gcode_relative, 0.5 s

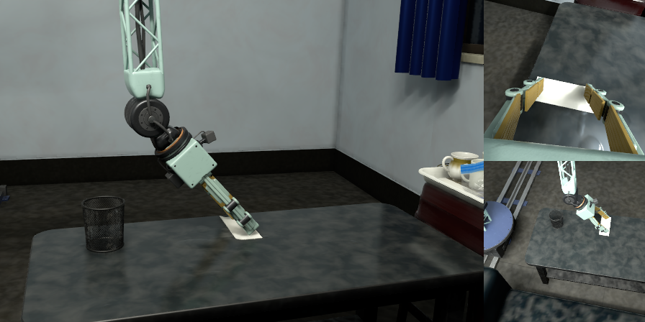R 964 73 28, 65 10 -76, 16 -99 0, 100. Camera 688 -1169 489, 21 95 -25, 98 -21 2

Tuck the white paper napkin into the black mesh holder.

G91 G1 X2.0 Y0.1 Z0.1 A-0.1 B0.2 C-0.1 S80.8
